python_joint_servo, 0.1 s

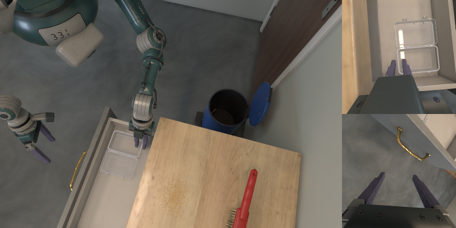R joints 79 69 -106 129 -131 68 0, 318 -254 823, 34 -6 -94, 88 -32 34, 80. L joints 51 13 -58 64 52 -68 -5, 452 38 772, 24 -29 -93, -71 -71 4, 18. Torso joints 519. Camera 683 42 1643, -31 17 -94, 49 87 0
right.servo_j([1.381, 1.208, -1.847, 2.247, -2.282, 1.188, -0.004])
right.gripper.move(0.080)
left.servo_j([0.898, 0.226, -1.011, 1.112, 0.901, -1.187, -0.095])
left.gripper.move(0.018)
torso.move(0.519)

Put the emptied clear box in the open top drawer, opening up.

right.servo_j([1.384, 1.210, -1.846, 2.249, -2.279, 1.190, -0.005])
left.servo_j([0.935, 0.282, -1.034, 1.240, 0.935, -1.256, -0.018])
left.gripper.move(0.023)
